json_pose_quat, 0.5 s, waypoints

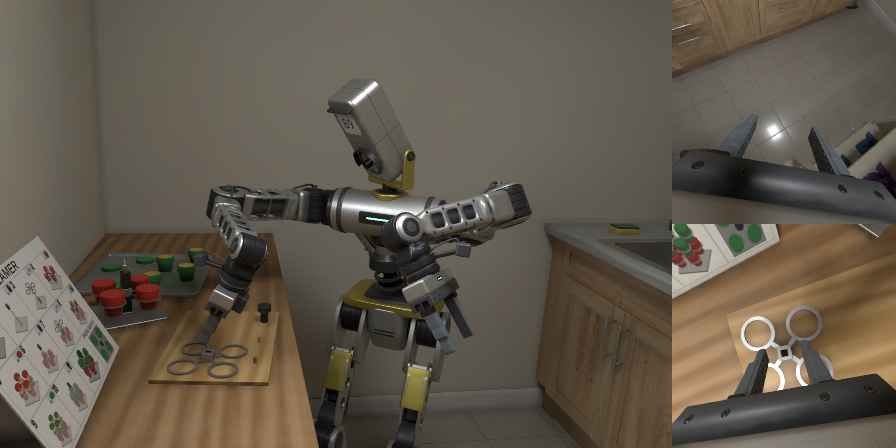R 561 -226 74, 12 -40 -91, -95 -31 1, 45. L 572 298 179, 11 58 -81, 98 -19 0, 72. Base. Camera 1516 439 607, -90 -36 -24, -38 92 4
{"right": {"position": [0.561, -0.226, 0.074], "rotation": [0.129, 0.792, -0.573, 0.169], "gripper": 0.045}, "left": {"position": [0.572, 0.298, 0.179], "rotation": [0.197, -0.734, -0.604, -0.238], "gripper": 0.072}, "base": [0.000, 0.000, 0.000]}

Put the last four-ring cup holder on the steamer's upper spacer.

{"right": {"position": [0.564, -0.224, 0.030]}}
